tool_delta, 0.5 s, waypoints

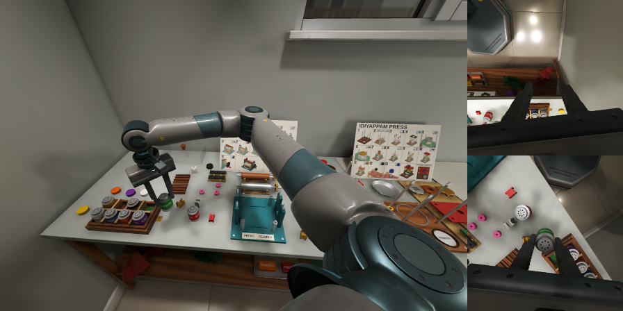R -253 465 370, 2 100 -1, -76 0 -65, 43. L -552 342 -17, -3 97 26, -99 0 -10, 58. Base. Head -36 36. Camera 610, 0 59 81, 100 0 0

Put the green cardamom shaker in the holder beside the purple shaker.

R400558516500498500490 L500500500500500500500 E501500
